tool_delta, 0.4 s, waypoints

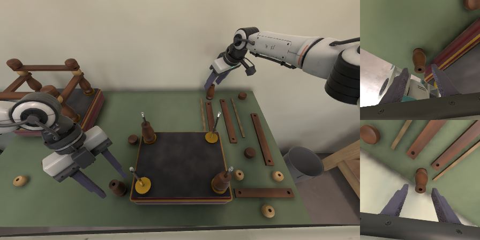R 155 450 571, -21 93 32, -84 0 -54, 60. L -195 450 120, 28 92 -26, 67 0 74, 60. Base. Camera 539, 0 79 62, 100 0 0

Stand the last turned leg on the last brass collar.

R523501554500500500500 L522500554499501500500 B500500500
